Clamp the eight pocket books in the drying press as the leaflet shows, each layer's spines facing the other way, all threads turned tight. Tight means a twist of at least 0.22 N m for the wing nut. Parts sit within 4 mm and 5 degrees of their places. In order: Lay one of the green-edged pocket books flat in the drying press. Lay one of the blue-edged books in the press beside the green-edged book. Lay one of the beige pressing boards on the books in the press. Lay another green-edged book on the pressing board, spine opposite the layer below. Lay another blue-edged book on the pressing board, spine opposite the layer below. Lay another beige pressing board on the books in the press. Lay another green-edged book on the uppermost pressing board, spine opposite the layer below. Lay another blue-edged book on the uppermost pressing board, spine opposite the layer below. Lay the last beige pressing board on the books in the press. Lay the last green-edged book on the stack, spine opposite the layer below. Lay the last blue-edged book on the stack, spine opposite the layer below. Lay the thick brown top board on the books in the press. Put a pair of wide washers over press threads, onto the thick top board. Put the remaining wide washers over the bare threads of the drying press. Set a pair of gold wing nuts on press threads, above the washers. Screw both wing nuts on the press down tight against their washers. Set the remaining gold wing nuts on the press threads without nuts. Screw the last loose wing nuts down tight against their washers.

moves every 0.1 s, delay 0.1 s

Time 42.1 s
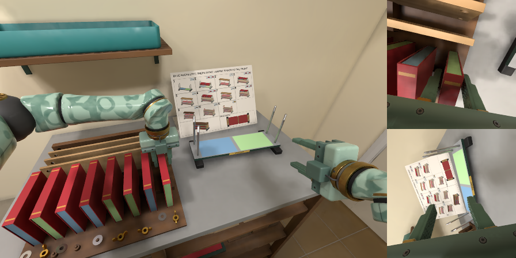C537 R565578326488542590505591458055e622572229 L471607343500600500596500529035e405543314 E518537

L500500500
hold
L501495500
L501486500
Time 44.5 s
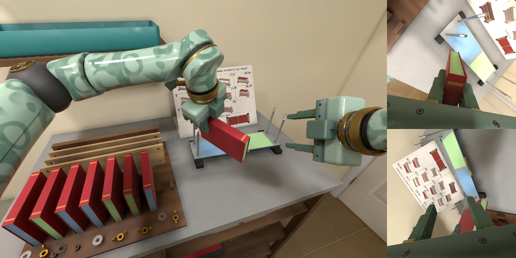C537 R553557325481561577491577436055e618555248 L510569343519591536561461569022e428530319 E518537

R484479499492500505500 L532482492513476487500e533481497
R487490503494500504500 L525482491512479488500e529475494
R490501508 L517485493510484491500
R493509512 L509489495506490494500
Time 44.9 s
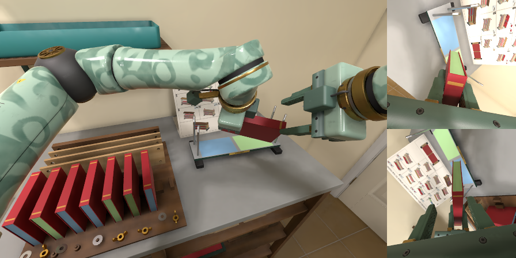C537 R546549324476569569486568428055e614545255 L525562340518579559526438574022e443523319 E518537

R494513513500500500500 L503494498503495496500
R495512512
R496509509 L500499499
R498505505
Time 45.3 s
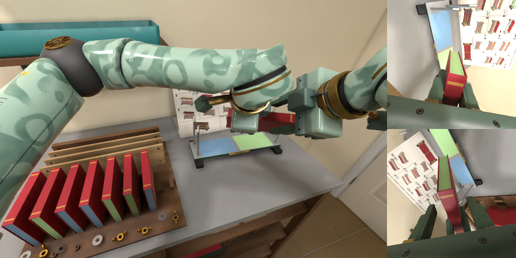C537 R544554330476569568485567427055e611549259 L527560339516574565515433573022e447521318 E518537

R499502502
hold
hold
hold
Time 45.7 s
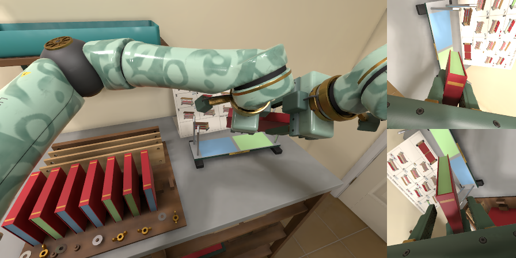C537 R543555332476569568485567427055e610550259 L527560339516574565515433573022e447521318 E518537

R499499499500500500460
R499499499500500500460
R499499499500500500460
R499499499500500500478
hold
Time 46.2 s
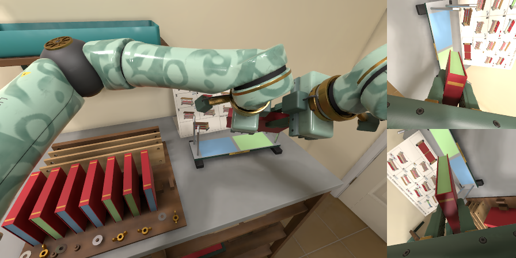C537 R543555332476569568485567427021e610550259 L527560339516574565515433573022e447521318 E518537

hold
hold
L500499499501500500500
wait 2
R500499499 L500499499500500500516
hold
L500499499
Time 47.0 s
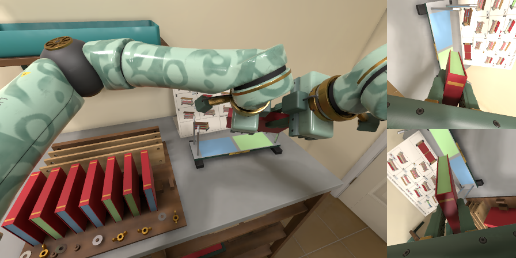C537 R543555331476569568485566427021e610550259 L527559339516574565514433573036e447521318 E518537

hold
L495498498
L487494497
R501503503502499500500 L476492496499502501500
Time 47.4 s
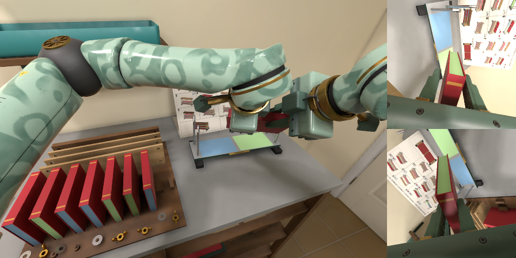C537 R543555331476569568485566427021e610549259 L525558338516574565515433573038e445520318 E518537

R503510511505498500500 L464493496498505503500
R507520521508496500500 L461502500495510506500
R511531530511493501500 L464516505490516509500
R515538536513492501500 L467528508487521511500
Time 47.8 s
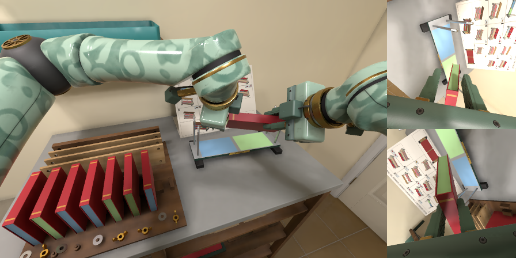C537 R546564340471562573490573433021e610561257 L510560339519580557531440574038e428523318 E518537

R518541537515492500500 L466532507486524513500
R519542535516491500500 L461531505486525513500
R521542532516491500500 L456529502486525513500
R522540528515491500500 L454527499487523512500
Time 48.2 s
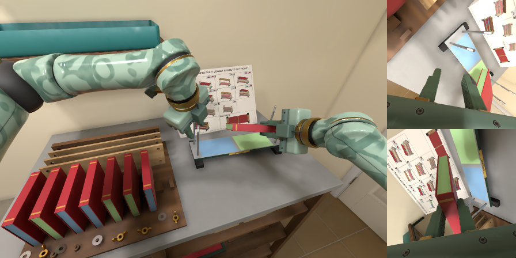C537 R553580354461548579497585447021e608574252 L496572341519592535562461568038e415529316 E518537

R522537523514492500500 L455523498488521511500
R522534520513493501500 L455519497489520510500
R524532518513494500500e478525501 L454517495490519510500
R526532517513494500500e463534505 L451517494490519510500
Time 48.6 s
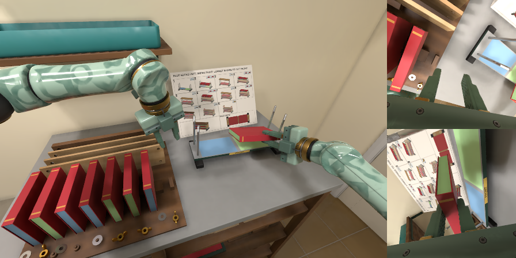C537 R562596364450532581503593465021e605581249 L476582341511598514586483549038e402532312 E518537

R521530512511495501500e462528509 L457513495491516509500
R515523508509497501500 L467509496493512507500
R509512505506498500500 L480504497496508505500
R503503501 L492501498
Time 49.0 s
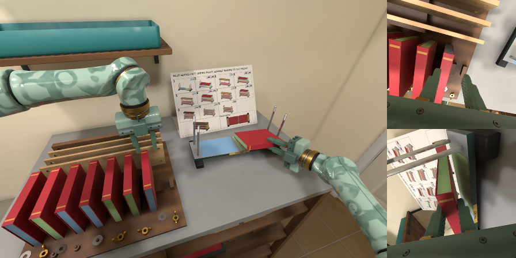C538 R570608369444521580505598478021e592592252 L460588339501600501595498530038e394533307 E518537

R500498499501500501500
hold
hold
hold
hold
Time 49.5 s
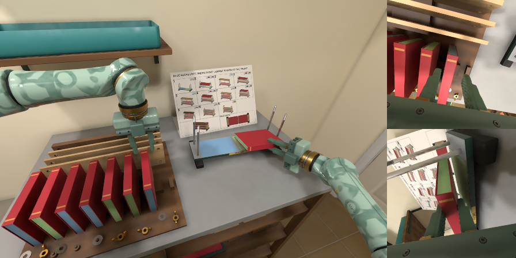C537 R571608369444520580505598479021e590592253 L459588339500600500596500529038e394532306 E518537

R499497499
hold
hold
hold
R500499500501499500500 L499507499499500501500
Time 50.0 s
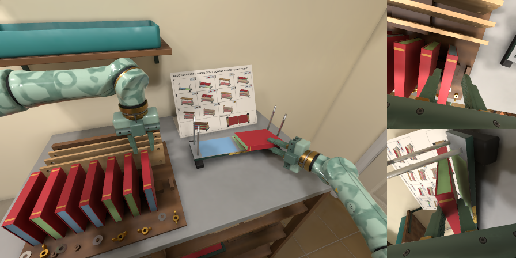C537 R571608369444520580505598479021e590592253 L459588339500600500596500529038e394532306 E518537

R501500501 L499515499499500502500
R502504501502499500500 L498524500499500502500
R501507500 L498530500500500502500
R500506500501499501500 L498530499500500502500
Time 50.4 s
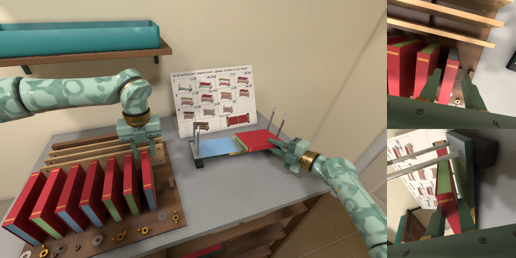C537 R571610370443519580506598481021e589592255 L458598339497600499596503529038e395536308 E518537

R500504500 L499526498
L499518498
L499510499
L500504499
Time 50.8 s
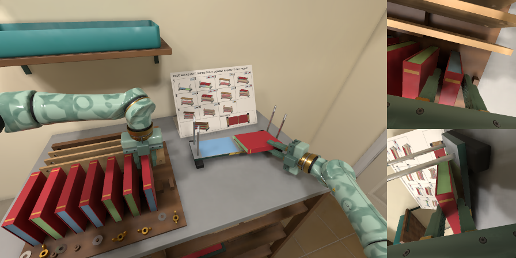C537 R571611370442519579505598481021e588592256 L458606339496600499596504529038e396540308 E518537

L500501499
hold
hold
R500498499500500500540 L500499500500500500462
R500498499500500500540
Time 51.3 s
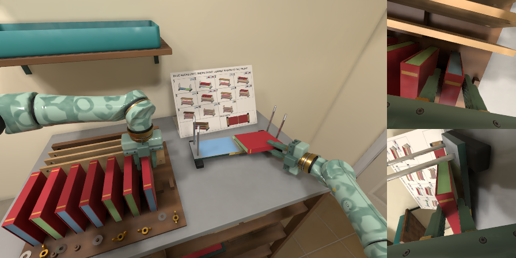C537 R571611370442519579505598481026e588591256 L458607339496600499596504529038e396540308 E518537

R500499499501500500540
hold
R499500499500500500500
R499500499
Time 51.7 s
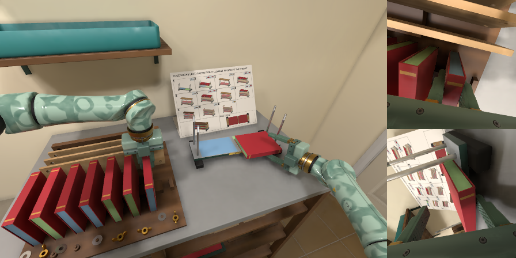C537 R571611370442518579505598481082e588592256 L458607339497600499596503529022e396540308 E518537

R500500496 L498495499
R502499491 L498486499
R503498484500502500500 L499470498
R502497478500505499500 L499452498e500475498
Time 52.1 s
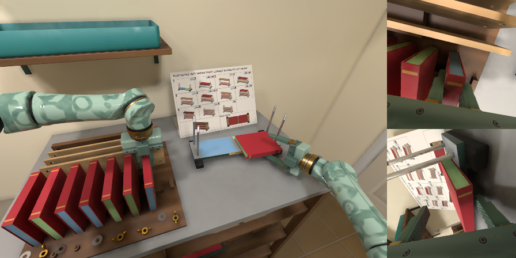C538 R572611367442519580505598481082e590594251 L458603339497600499596503529022e395538308 E518537

R500496480500508498500 L499448498e500472497
R497494489500510498500 L500458499
R494494496500512498500e516498485 L501468500
R492495498500512498500e515495490 L501471500
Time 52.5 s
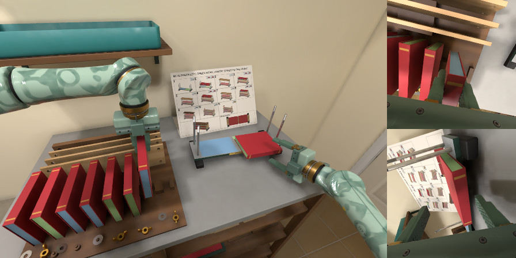C537 R572610362452520585506598480082e595598243 L458586339496600499596504529022e395530307 E518537

R490492499501512498500e502503493 L500471500
R489489505502513498500 L500473500500500499500
R490490511502514498500 L500479499
R494494518500511498500 L500488500
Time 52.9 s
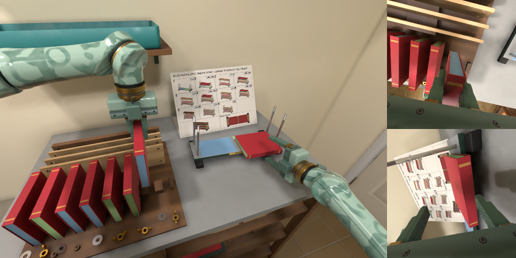C537 R567606363471520594505598481082e590602240 L458573339496600499596504529022e396524306 E518537

R496498521499506499500
R497499518
R498501511 L500499499
R499500505
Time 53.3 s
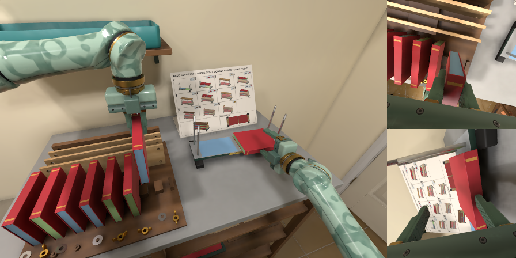C538 R565605370479521595504598480082e583602246 L458572339496600499596504529022e396523306 E518537

hold
hold
L500498499499500500500
hold
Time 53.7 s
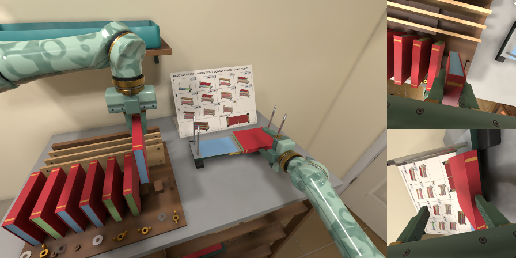C537 R565605371479521595505598480082e583602247 L458572339496600499596504529022e396523306 E518537

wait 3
R500500500
R500501500
hold
hold
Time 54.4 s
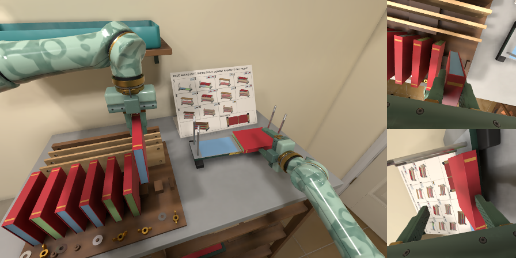C537 R565606371479521595504598480082e583602247 L458571339496600499596504529022e396523306 E518537

hold
R500499501 L510499501501497498500
R499499503 L523499502504493496500
L542499504507488494500
R500499500 L559497506510483491500
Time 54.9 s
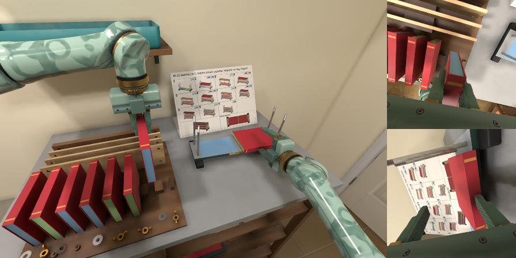C537 R565606372479521595505598480082e583601248 L465572340500600503593499536022e401524309 E518537

R502496492 L569495507513479488500
R503490483498500501500 L571493506514476486500
R502476471495501502500 L568491503514475485500
R501463462491501503500 L565488501515475485500
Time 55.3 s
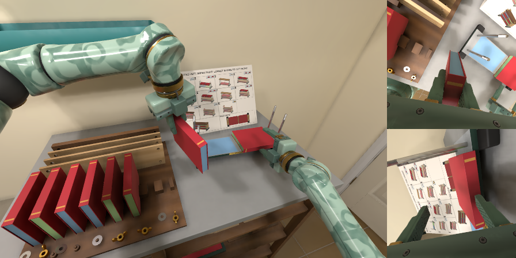C538 R565603367479523595504597477082e584604243 L493570343513596524575475562022e418527317 E518537

R500453458487501504500 L559485498516475485500
R498449458484501505500 L552483495515475485500
R496447458484501505500e516482513 L543482492514476486500
R494446458484501504500 L535481490514477487500
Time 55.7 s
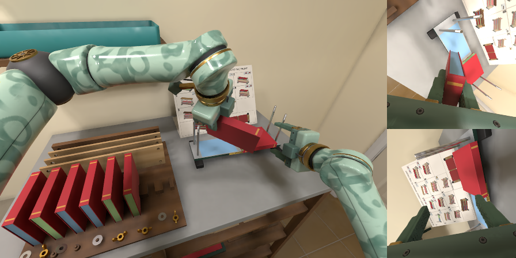C537 R565586352479537590498592462082e588603241 L515565342519586547544450574022e432526319 E518537

R493446457484501504500 L524484490511483489500
R493447457484501504500 L514490493507490493500
R492448457484501504500 L505495497503495496500
R490449458485500504500 L501497499
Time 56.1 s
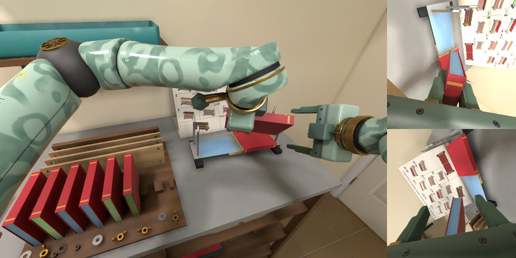C537 R562563334478555581490581442082e598589250 L526560339516575564516434573022e446521318 E518537

R485458466487500503500
R478472479490500502500
R470491499494500502500e491476520
R465507514497500501500e476499524
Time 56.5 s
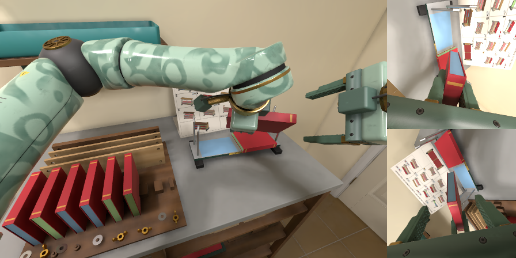C537 R555546320476567570485569429082e607563259 L527559339516574565514433573022e447521318 E518537

R471517522 L499499500501500499500
R481520522
R489517516
R494510510
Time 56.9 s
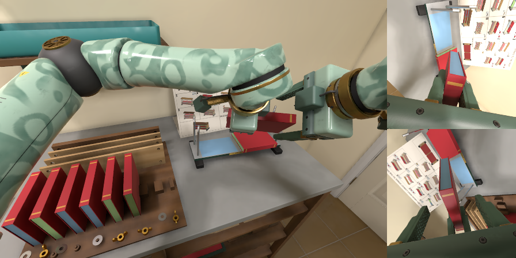C538 R545552328476569568485567427082e599567264 L527559339517574565514433573022e447521318 E518537

R498504504
L500499499
R500500499
hold
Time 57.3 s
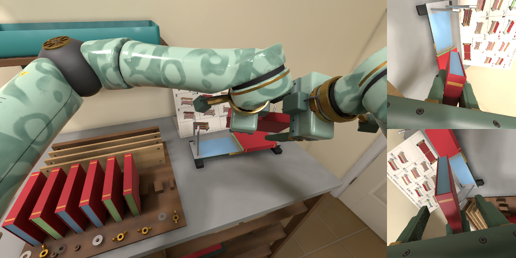C537 R543555331476569569485567427082e597570265 L527559339517574565514433573022e446521318 E518537

R499499500500500500460
R499499501500500500460
R499500501500500500460
R499500500500500500460
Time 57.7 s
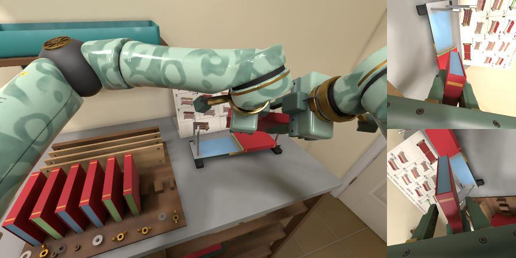C537 R543555332476569569485567427042e596570265 L527559339517574565514433573022e447521318 E518537

R499499500500500500475
hold
hold
hold
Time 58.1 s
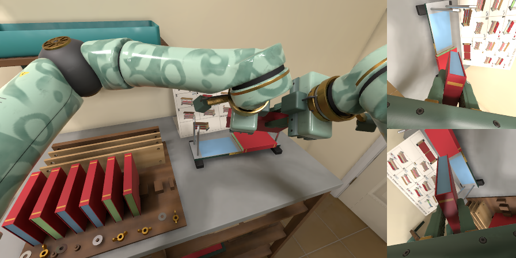C537 R543555332476569568485567427021e596570265 L527559339517574565514433573022e446521318 E518537

L500499498500500501516
hold
L500500499
hold
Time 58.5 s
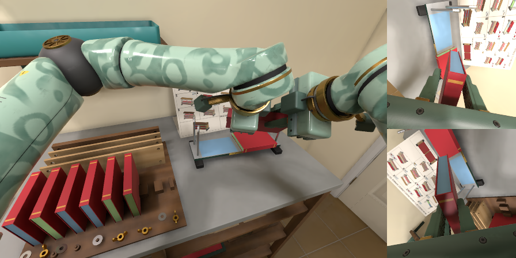C537 R543555332476569568485567427021e596570265 L527559339516574565514433573038e447521317 E518537

L495498499
L487494497
R499500500 L477491496500502500500
R499504503502499500500 L469489497500506502500
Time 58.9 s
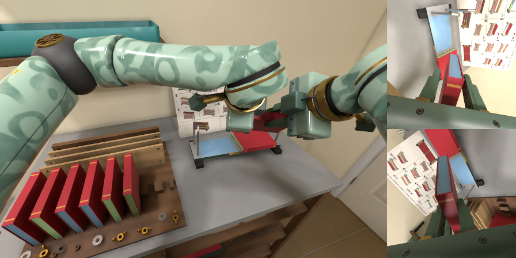C537 R543555332476569568485567427021e596570265 L523558338516574565515433573038e444520318 E518537

R498511510505497500500 L470493501500512505500
R497520518508495501500e482535492 L480501508499519508500
R496528524510494501500 L489509512499525510500
R495531526512493500500 L491514513500528511500
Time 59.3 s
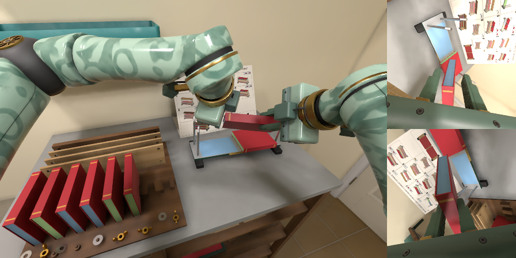C537 R542564340470562573490574433021e590583262 L512557341525576559541436565038e427522318 E518537

R494532525514493500500 L489515511500529511500
R493533524514493500500 L486515509500529511500
R492534523514492501500 L483516507499529511500
R492535522514491501500 L479516505499528511500
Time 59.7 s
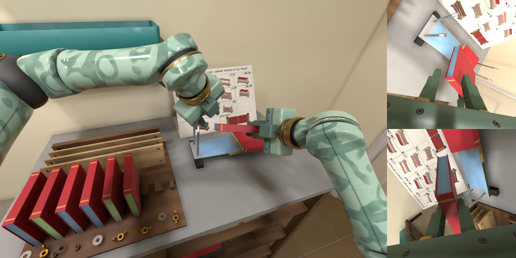C537 R539577350463549579496584446021e585593256 L508563345534581548571445543038e418527317 E518537

R492535519515491500500 L475516503500529511500
R491535517515491500500 L471516501500529511500e474503490
R490534514515492500500 L467517500499529511500
R491532512514492501500e496507493 L464516499499529511500
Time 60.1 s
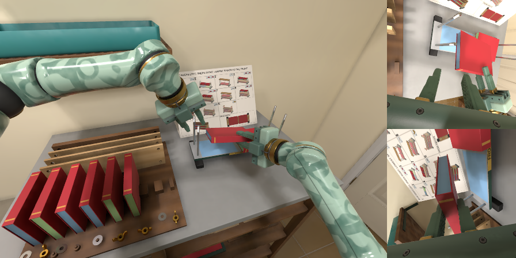C537 R535595359450530581503594467021e581601249 L494572347536588530592461503038e404531312 E518537

R493526508512493501500 L461516498500529511500
R496517505508496500500 L458515497500529511500
R498509502505498500500 L454516497500529511500
L451515496500529511500
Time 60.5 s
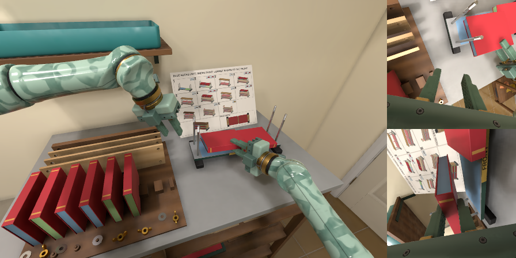C537 R532603362444520580505598478021e581602248 L479578346532593517591474468038e396532308 E518537

L448514496499529512500
L445514497499530512500
L444513497500529512500
L442512497500529512500
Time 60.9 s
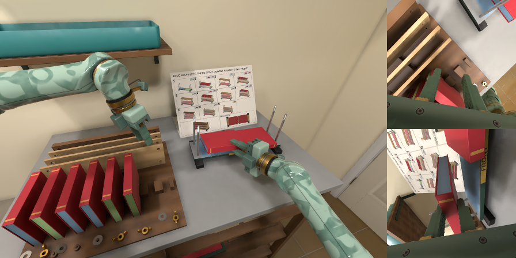C537 R532603362444520580505598479021e581602248 L456585345521598506572488432038e386533301 E518537

L440511498500529512500
L441510498500528511500
L450508498500523510500
L466505499500516508500
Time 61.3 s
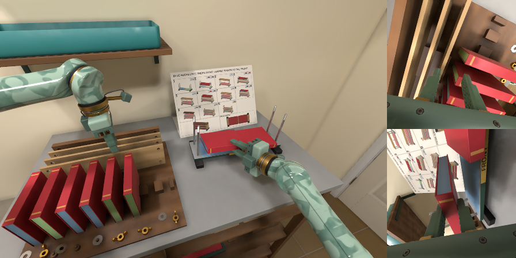C537 R532603362444520580505598479021e581602248 L431590344506600501540498408038e378534292 E518537

R500499499 L481502500500509505500
hold
L498500500
hold
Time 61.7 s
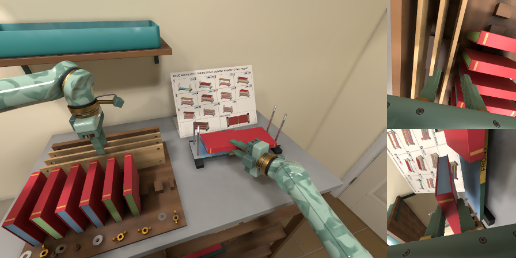C537 R532604362444520580505598479021e581602248 L424591344501600500529500404038e376535289 E518537

hold
hold
R500498499
R500497499
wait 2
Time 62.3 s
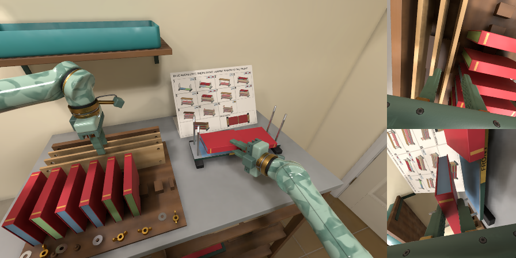C537 R532603362444520580505598479021e581602248 L424591344500600500529500404038e376535290 E518537

hold
R499500498 L500507500499500500483
R498503498501499500500 L499516501e502500503
R497508498 L499526501499501500500
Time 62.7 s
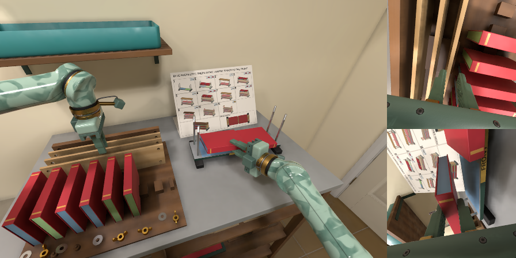C537 R532604361444520580505598479021e581602248 L424593345500600499529499404021e376535290 E518537

R497511498 L499533501499501500500
R498513498501499501500 L499534499499500500500
R499513498 L500528499
R499510498501500500500 L500519499
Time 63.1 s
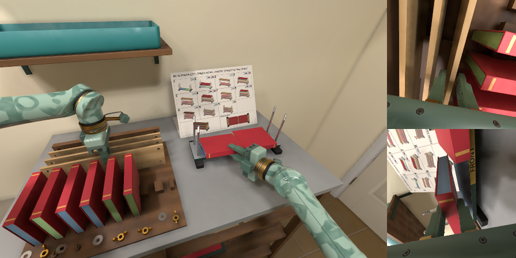C537 R531609361442519579505598480021e580603247 L424607345500600497529497404021e378538292 E518537

R499506499 L500511499
L499505499
R500499499
hold
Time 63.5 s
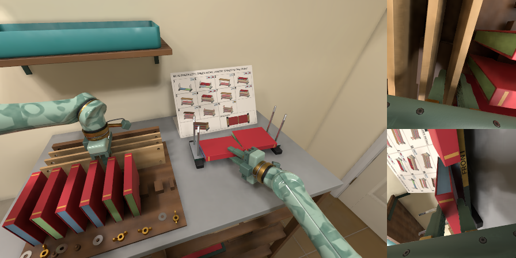C537 R531612361443519580505598480021e579604247 L424612345500600498529498404021e378540292 E518537

hold
R500499499500500501540 L500499499500500500479
R500499499500500501540
R500499499501500500540
R500498499501500500524
